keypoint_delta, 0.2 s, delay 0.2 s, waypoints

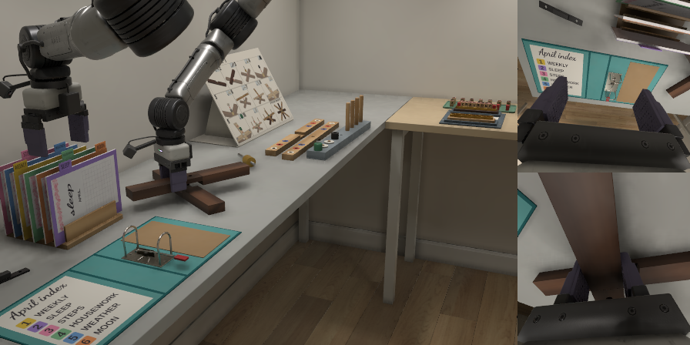R -216 471 1343, 0 100 0, -55 0 84, 44. L -371 280 1034, 0 100 0, 44 0 90, 94. Base. Camera 518, -1 32 95, 100 2 0

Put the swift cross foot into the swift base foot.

R484516524494500508506500492 L499501501 B500500500
